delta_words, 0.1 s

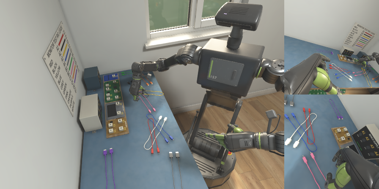R -77 803 921, 28 94 20, -60 33 -73, 24, tips 16 18 107, 17 72 108, 6 44 75, -10 40 66, -21 39 60. L 271 610 454, -32 50 80, 93 0 37, 72, tips 15 12 123, 15 -106 124, 6 -43 75, -10 -40 66, -22 -39 60. Base. Camera 898, -6 65 76, 100 9 0

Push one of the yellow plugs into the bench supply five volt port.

R left 6 down 6 away 24 tipaway 7 cw 13 tipleft 9 close 12t501510499i501495500m500500500r500500500l500500500 L right 0 open 1t500500500i500500500m500500500r500500500l500500500 B500500500
